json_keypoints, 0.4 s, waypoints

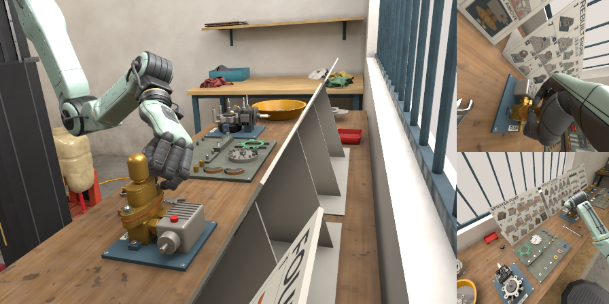R 588 -318 86, -24 -51 -83, 90 -44 1, 9, tips 22 37 129, 24 76 131, 8 53 88, -14 49 79. Base. Camera 936 -872 363, -32 89 -32, 95 31 -7
{"arm": {"points": [616.2, -257.3, 185.4, 574.9, -311.7, 85.7, 600.5, -324.4, 86.1], "thumb": [22.0, 36.7, 128.8], "index": [23.7, 76.0, 130.8], "middle": [8.3, 52.7, 88.2], "ring": [-13.6, 48.5, 78.6]}, "base": [0.0, 0.0, 0.000]}

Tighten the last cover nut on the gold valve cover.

{"arm": {"points": [599.8, -260.5, 188.5, 573.8, -317.0, 84.9, 601.6, -323.5, 85.4], "thumb": [22.1, 36.9, 128.8], "index": [24.1, 76.0, 131.0], "middle": [8.3, 52.9, 89.7], "ring": [-13.6, 48.5, 78.9]}, "base": [0.1, 0.0, 0.000]}
